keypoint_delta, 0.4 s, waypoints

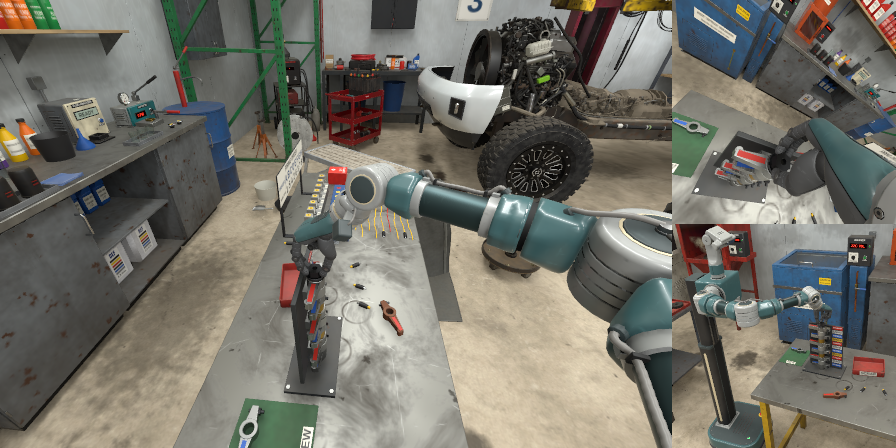R -43 404 453, 0 100 0, -94 0 34, 20, tips 15 30 124, 24 64 125, 6 66 125, -9 41 57, -21 40 52. Base. Camera 1508, 0 55 84, 100 0 0

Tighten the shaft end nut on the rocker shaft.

R500499501475501495522501509t500515496i499493498m500494498r499501499l500500500 B500500500
